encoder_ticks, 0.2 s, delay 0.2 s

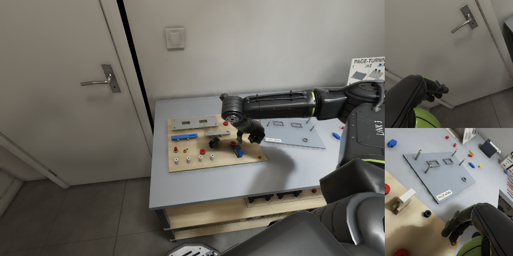R joints 94 64 -112 115 66 -106 151, 385 -393 88, 0 0 -100, -14 -99 0, 32, tips 15 23 124, 24 70 125, 7 71 125, -10 40 66, -21 39 60. L joints -2 120 34 125 104 -70 51, 378 273 375, 0 0 -100, -100 0 0, 96, tips 15 12 123, 21 -106 124, 4 -106 125, -13 -107 122, -28 -104 102. Torso joints 407. Base. Head -23 46. Camera 95 -32 578, 64 -27 -72, -39 -92 0
3122,2774,777,3361,2797,844,3762,32,15,23,124,24,70,125,7,71,125,-10,40,66,-21,39,60,2022,3408,2438,3471,3233,1247,2624,96,15,12,123,21,-106,124,4,-106,125,-13,-107,122,-28,-104,102,407,0,0,2048,1787,2568

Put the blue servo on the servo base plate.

3096,2742,783,3380,2805,842,3809,32,15,24,124,24,70,126,7,71,125,-10,40,67,-21,38,60,2022,3407,2438,3471,3233,1247,2624,96,15,12,123,21,-106,124,4,-106,125,-13,-107,122,-28,-104,102,407,0,0,2048,1787,2568
